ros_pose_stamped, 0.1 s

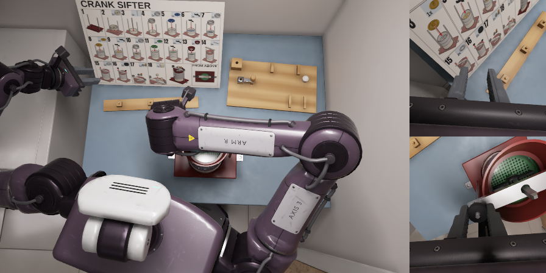R 286 45 219, 0 0 -100, -3 -100 0, 27. L 401 377 125, 52 -36 -78, -57 -82 1, 29. Base. Camera 115 -102 1109, 22 9 -97, 35 -94 0
right_pose: {position: {x: 0.2857, y: 0.0451, z: 0.2193}, orientation: {x: -1.000, y: 0.014, z: -0.001, w: 0.000}}
right_gripper: {position: 0.0269}
left_pose: {position: {x: 0.4015, y: 0.3773, z: 0.1253}, orientation: {x: 0.901, y: -0.279, z: 0.318, w: 0.101}}
left_gripper: {position: 0.0292}
base: {forward: 0.0000, left: 0.0000, turn_left: 0.000}

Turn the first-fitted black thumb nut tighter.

right_pose: {position: {x: 0.2843, y: 0.0448, z: 0.2198}, orientation: {x: -0.967, y: 0.253, z: -0.001, w: 0.000}}
right_gripper: {position: 0.0000}
left_pose: {position: {x: 0.4010, y: 0.3770, z: 0.1255}, orientation: {x: 0.900, y: -0.279, z: 0.318, w: 0.101}}
base: {forward: 0.0001, left: 0.0001, turn_left: 0.000}
